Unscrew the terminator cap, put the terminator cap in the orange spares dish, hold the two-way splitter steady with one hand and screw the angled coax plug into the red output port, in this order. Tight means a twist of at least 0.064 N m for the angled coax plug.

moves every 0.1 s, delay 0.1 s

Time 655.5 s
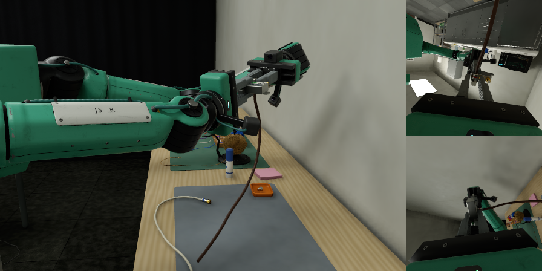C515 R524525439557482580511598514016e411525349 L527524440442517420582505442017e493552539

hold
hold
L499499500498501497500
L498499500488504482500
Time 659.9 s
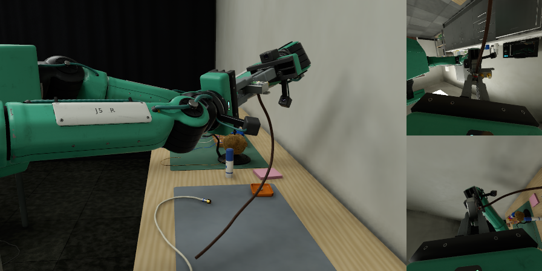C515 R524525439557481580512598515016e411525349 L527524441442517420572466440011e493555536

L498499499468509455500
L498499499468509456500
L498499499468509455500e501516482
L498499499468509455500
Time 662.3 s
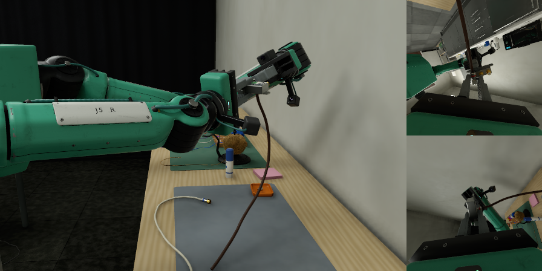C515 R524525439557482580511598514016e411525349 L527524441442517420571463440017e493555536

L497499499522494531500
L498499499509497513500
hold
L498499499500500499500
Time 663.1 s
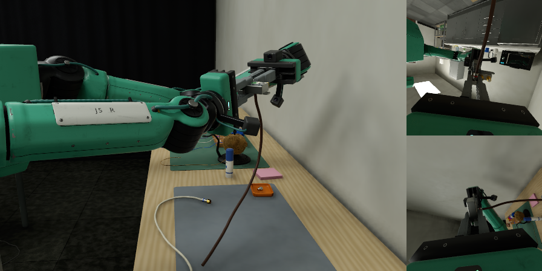C515 R524525438557482580511598514016e411525349 L527524441442516420579490440010e493553538

L498499499469509455500
L498499499468508455500
L498499499468508455500e501516484
L498499499468509456500
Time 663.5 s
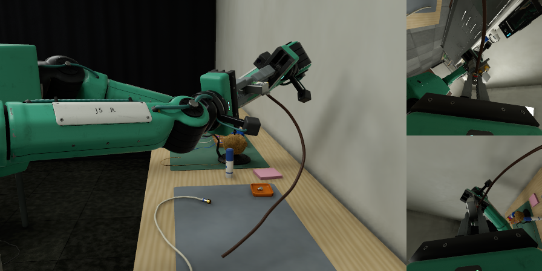C515 R524525439557482580511598514016e411525349 L527524441442517420539420454010e493560532

L498499499468509456500
L498499499468508456500
L498499499478506469500
L498499499490503486500
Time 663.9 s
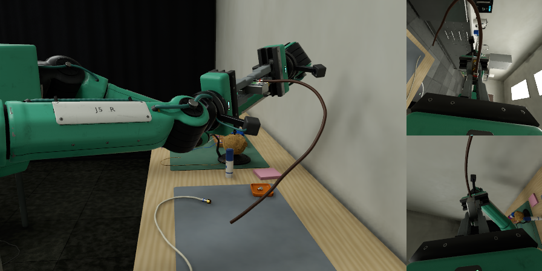C515 R524525439557482580511598514016e411525349 L527524441442517420474403498010e493567524

hold
hold
L498499500500499500510
L498499499500499500507
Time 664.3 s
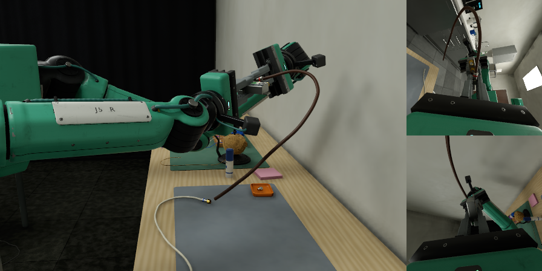C515 R524525439557482580511598514016e411525349 L527524441442517420463408508012e493569522

hold
L498498500508498512500
L498498501521494530497e501487515
L499497501529492541491
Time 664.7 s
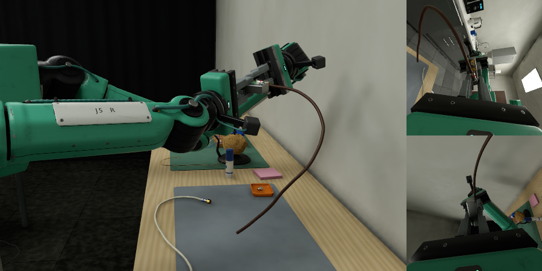C515 R524525439558482580512598514016e411525349 L527524440442517420469405502017e493568523

L499497502531491544500
L499498501531491544505
L499499500532491545500
L499499500532491545500
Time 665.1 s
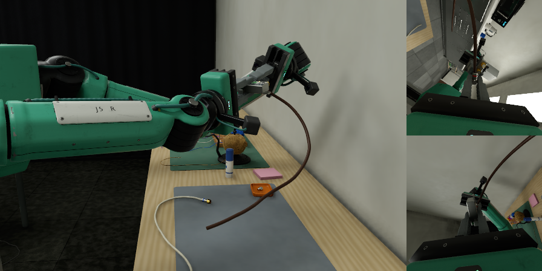C515 R524525439558482580511598514016e411525349 L527524441442517420540421454017e493559533

L499498500532490544500
L498499500531490544500
L497499499530491544483
L497499499523494533500
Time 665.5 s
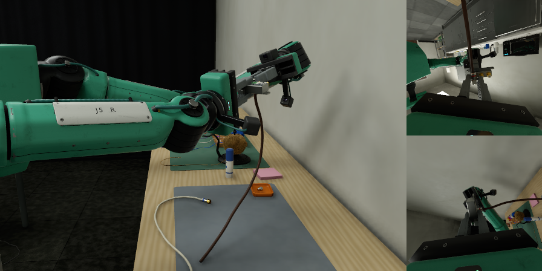C515 R524525439557482580511598514016e411525349 L527524441442517420578481440017e493554537

L498499499511497515500
L498499499
Le501498499
L498499500491502488500
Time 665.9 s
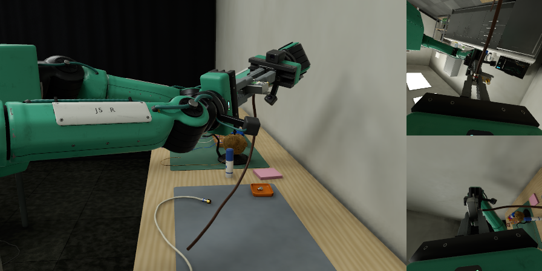C515 R524525439557482580512598514016e411525349 L527524440442517420581518445011e493551539

L498498500479506469500
L498499499471508458500
L498499499469509456500
L498499499469509456500
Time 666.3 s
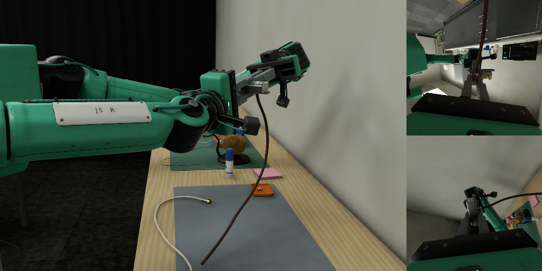C515 R524525439557481580512598515016e411525349 L527524440442517420575471440011e493555537

L498498500468509455500e502515484
L498499500468509455500
L498499500469509456500
L498499499469509456500
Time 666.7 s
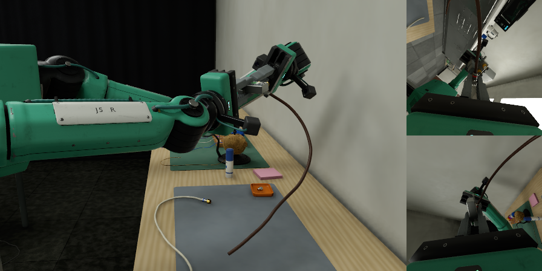C515 R524525439557482580512598514016e411525349 L527524441442517420525411463011e493561531

L498499499469509456500
L498499499476506467500
L498499500489502486500
L498498500498501496500
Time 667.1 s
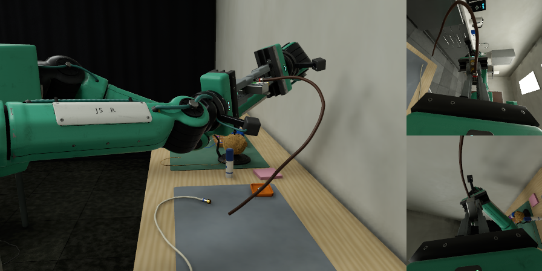C515 R524525439557482580511598514016e411525349 L527524440442517420466406505011e493568523

hold
L498499499
hold
hold
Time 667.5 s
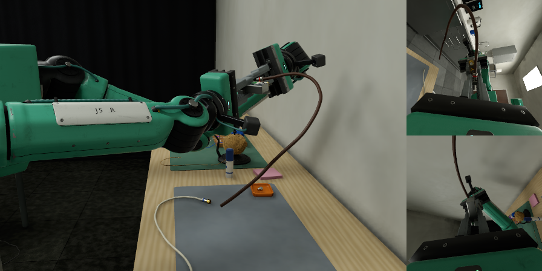C515 R524525439557482580512598514016e411525349 L527524440442517420463407507011e493568522

L498499500500500500510
L498499500500500500506
hold
L498498500500500500497
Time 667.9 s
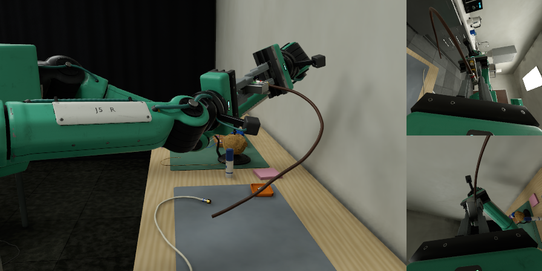C515 R524524439557482580512598514016e411525349 L527524440442517420463407507018e493568522

hold
hold
L498499500501499502500
L498498500512496516500
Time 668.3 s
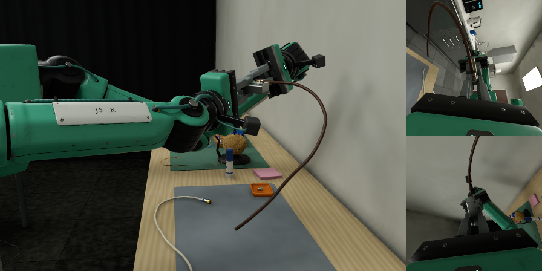C515 R524525439557482580512598514016e411525349 L527524440442517420463407507015e493568522

L499498501524493534500e501486516
L499498502530491543503
L499498502531491544500
L499498500532491544500
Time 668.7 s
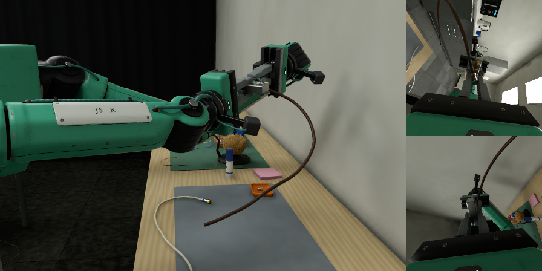C515 R524525439557482580512598514016e411525349 L527524441442517420514405470018e493562530

L499499499531491544500
L498499500531491544500
L498499500531491544500
L498499499531491544500
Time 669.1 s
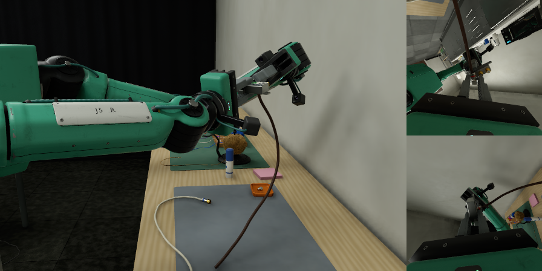C515 R524525439557482580511598514016e411525349 L527524441442517420564449443018e493557535

L497499498530491542482e500485509
L497499499520494527500
L498498500507497510500
hold
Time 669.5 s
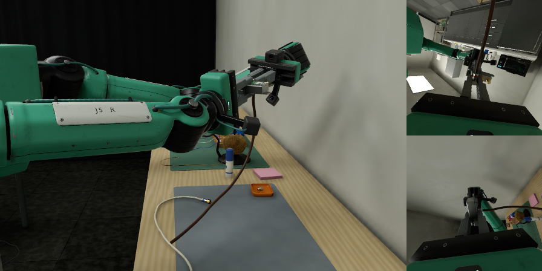C515 R524525439557482580511598514016e411525349 L527524440442517420582515444011e493551539

L498499500498501498500
L498499500488504483500
L498499499476507465500
L498499499470508457500
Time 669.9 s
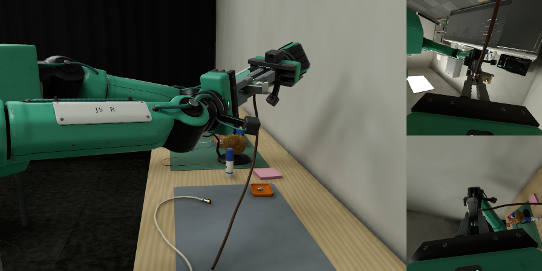C515 R524525439557482580512598514016e411525349 L527524440442517420581504442011e493552539

L498499500469509456500e502515486
L498499500469509456500
L498498500468509455500
L498498499468509455500
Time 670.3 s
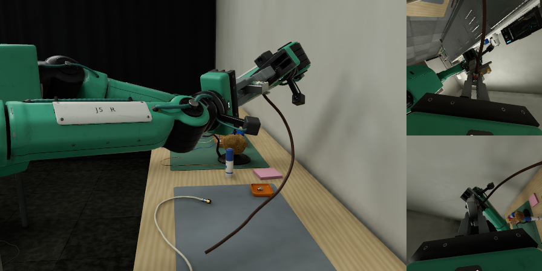C515 R524525439557482580512598514016e411525349 L527524440442517420551431448010e493558534

L498498499468509456500e502515481
L498499500468509456500
L498499500469509457500
L498499500480506472500
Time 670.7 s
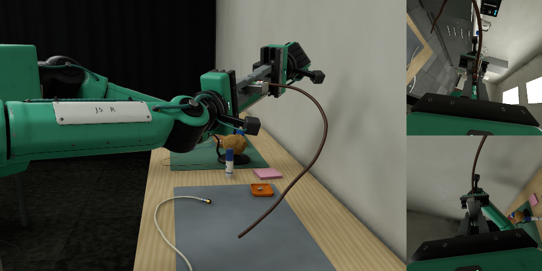C515 R524525439557482580511598514016e411525349 L527524440442517420487402488010e493566526

L498499499493502490500
L498498500499500498500
hold
L498499500500500500510
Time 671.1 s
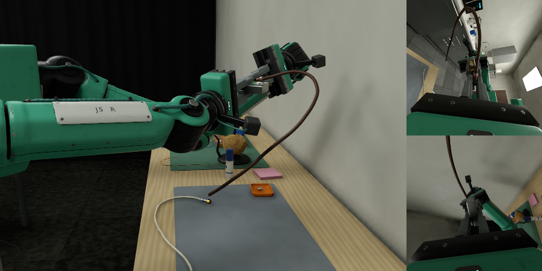C515 R524525439557482580511598514016e411525349 L527524440442517420463407507010e493568523

L498499500500500500507
L498499500501499501500
L498498500511497515497
L499497501523494533500
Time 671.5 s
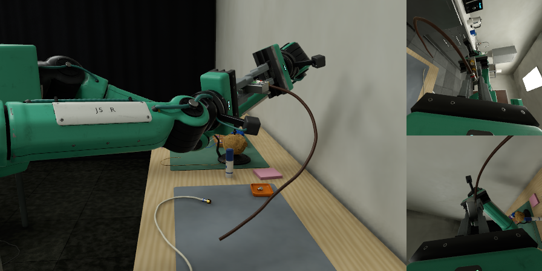C515 R525525439558481580512598514016e411525349 L526524440442517420466406504015e493567524

L500497502529491542500
L499498502531491544500
L499498501532491544500e499482518
L499499500531491544500
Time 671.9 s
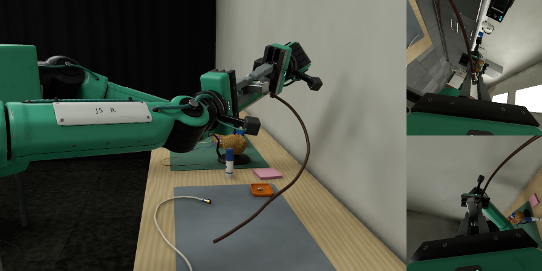C515 R524525439557481580512598514016e411525349 L527524441442517420520408466015e493563530

L498499500531490545503
L498499499531491544500
L498498499531491544500
L497499498531491543482
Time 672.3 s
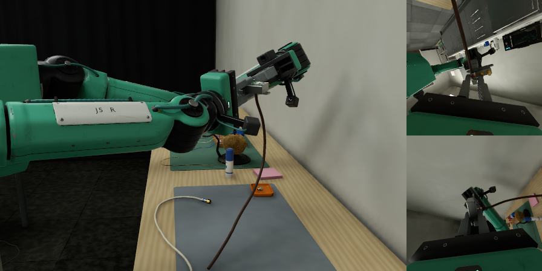C515 R524525439557482580511598514016e411525349 L527524441442516420576475440018e493553538

L497499499521494529500
L498499500508498511500
hold
L498499499499500499500
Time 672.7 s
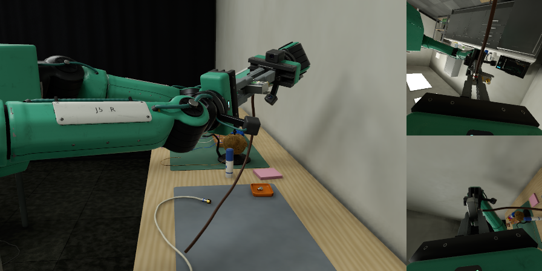C515 R524525439557482580511598514016e411525349 L527524440442517420581517444010e493551539

L498498499489503485500
L498498500477506467500e502508492
L498499500470508457500
L498499500468509455500
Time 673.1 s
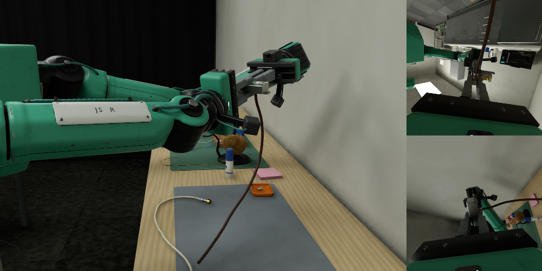C515 R524525439557482580512598514016e411525349 L526524440442517420577478440010e493554537

L498499499468509455500
L499499499468509455500
L498499500468509455500
L498499500469508456500e501515483
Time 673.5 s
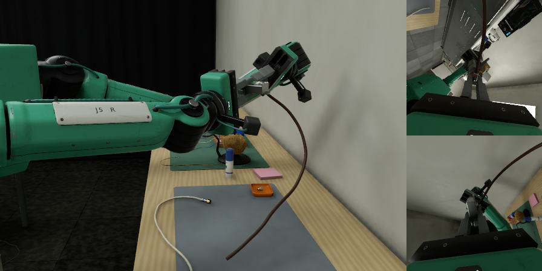C515 R524525439557482580512598514016e411525349 L526524440442517421537419455010e493560532

L498498500469508456500
L498498500469508457500
L499499499479506470500
R499499499500501500500 L499499499492502489500
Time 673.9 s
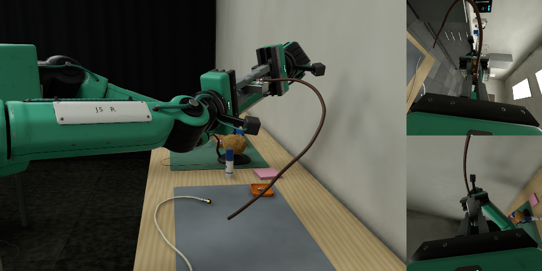C515 R524525439557482580511598514016e411525349 L526524440442517420472404499010e493567524

R498498500 L498498500498500498500
L498498500
hold
hold
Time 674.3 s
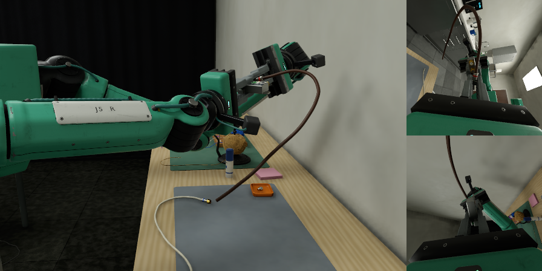C515 R524525439558482580511598514016e411525349 L526524440442517420463407508010e493568522

hold
L498499500500499500510
L498499500500499500507
hold
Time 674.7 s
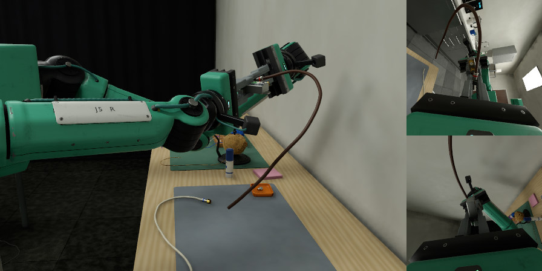C515 R524525439558482580511598514016e411525349 L526524440442517420463407507010e493568522

hold
L499498500503499504500
L499498501514496520500
L499498502526493536500
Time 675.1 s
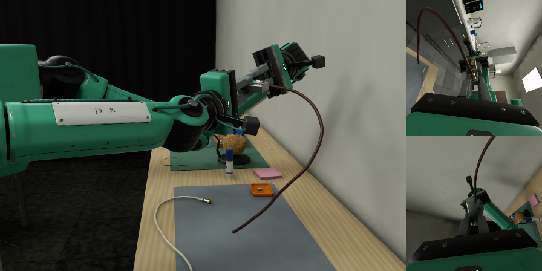C515 R524524439558482579512598514016e411525349 L527524440442517420469405502017e493567524

L499497502530491543500e501482519
R498499500 L499497501531491544500
L499498501531491544500
L499499500531491544500
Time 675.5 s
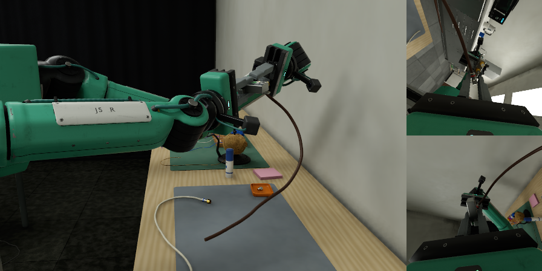C515 R524525439558482579512598514016e411525349 L527524441442517420533415458017e493560532

L498499500531491544500
L498499499531491544500
L497498499531491544500
L497499498529491540483
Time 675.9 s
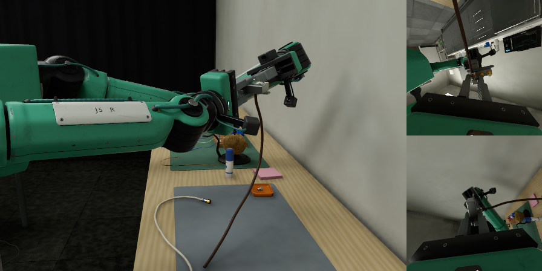C515 R524525439558482580511598514016e411525349 L527524441442517420577481440017e493553538

L497499499517495523500
hold
hold
L498499499497501496500
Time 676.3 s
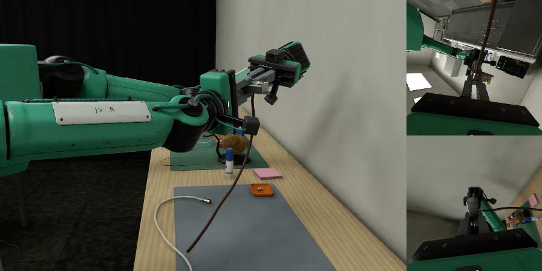C515 R524525439558482580511598514016e411525349 L527524440442517420581517444010e493551539

L498499499486504480500e501505495
L498499500474507463500
L498499500469508456500
L498499500469508455500
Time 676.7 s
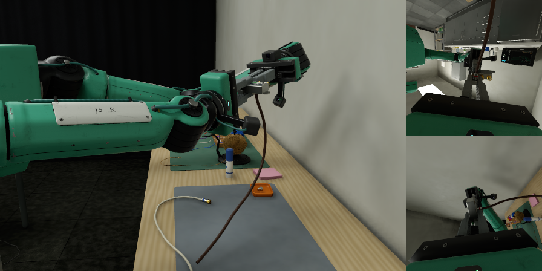C515 R524525439557482580512598514016e411525349 L526524440442517420578481440010e493553538

L498499499469509455500
L498499499468509455500
L498499499468509455500e501516483
L498499500469508456500
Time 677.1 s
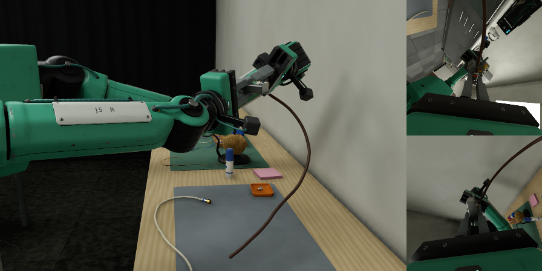C515 R524525439557482580511598514016e411525349 L526524440442517420533416458010e493561531

L498499500468508455500
L498499500471508460500
L499499499483505476500
hold
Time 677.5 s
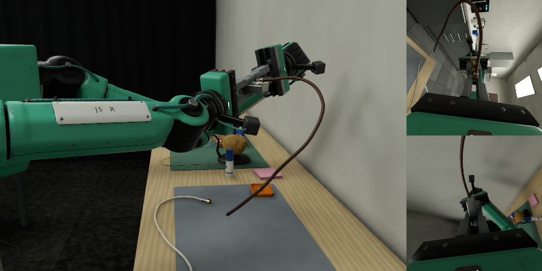C515 R524525439558482580511598514016e411525349 L526524440442517420469405502010e493568524

L498498500
hold
hold
hold
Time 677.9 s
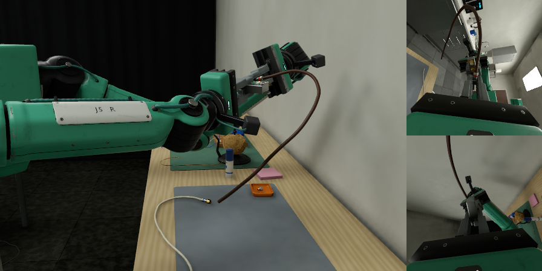C515 R524525439558482580511598514016e411525349 L526524440442517420463407507010e493568523

L498499499500500500510
L498499500500500499507
hold
L498498500
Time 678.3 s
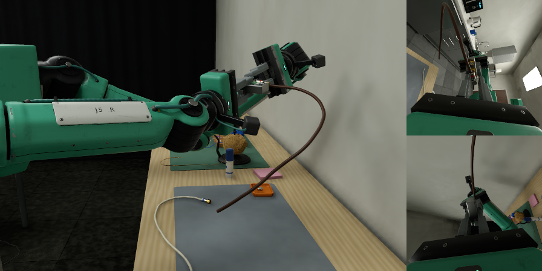C515 R524525439558482580512598514016e411525349 L526524440442517420463407507018e493568523

L499498500507498510497
L499498501519494528500
L499498502528491541500
L499498502531491544500e500482519
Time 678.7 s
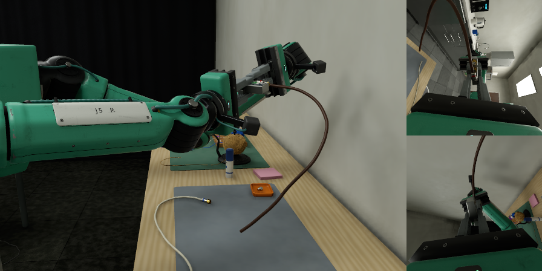C515 R525525439558482579511598514016e411525349 L527524440442517420482402492015e493566525

L499498501532491544500
L499498500531491544500
L499498500531491544503
L499498500531490544500
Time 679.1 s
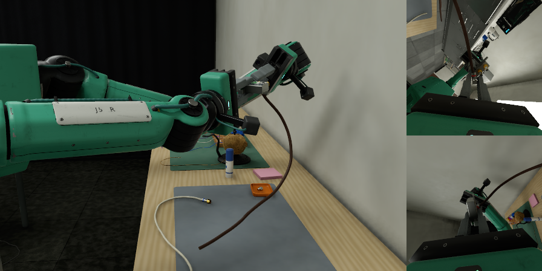C515 R524525439558482579511598514016e411525349 L527524441442517420553434447015e493557534

L498499499532490544500
L497499498532491545500
L497499499524493535482
L498499499511496516500
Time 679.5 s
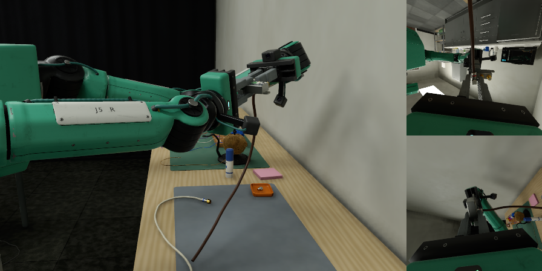C515 R524525439558482580511598514016e411525349 L527524440442517420581500441018e493552538

hold
L498499500500500500500
L498499500493502490500
L498499500480506472500e501508493
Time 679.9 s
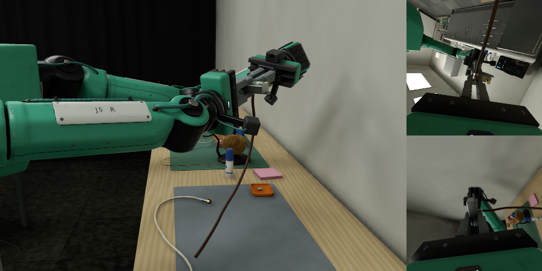C515 R524525439558482580511598514016e411525349 L527524440442517420581515444010e493552539

L498499500471508459500
L498499500469508455500
L498499499469509455500
L498499499469509456500
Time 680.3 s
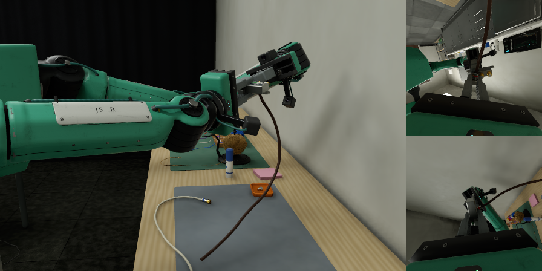C515 R524525439557482580512598514016e411525349 L526524440442517420562445444010e493558534

L498499499468509456500
L498499500468508455500e501515484
L498499500468508455500
L498499500469509456500
